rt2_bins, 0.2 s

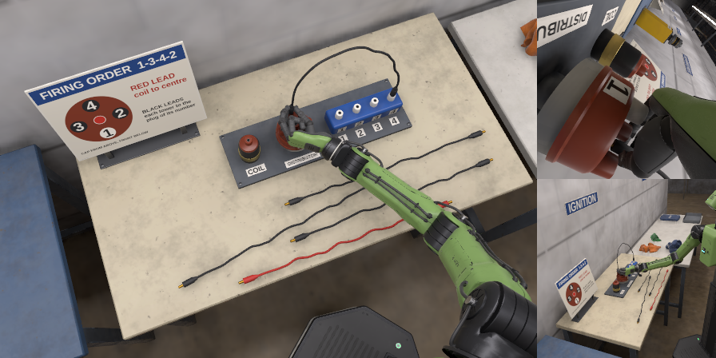R 614 -473 126, 76 -65 -2, 65 76 8, 9, tips 11 35 123, 18 59 125, 0 59 125, -10 42 56. Base. Camera 369 34 1242, 17 -27 -95, -85 -53 0

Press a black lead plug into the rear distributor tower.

0 126 128 125 128 128 128 255 128 128 128 128 128 128 128 128 128 128 128 128 128 128 128
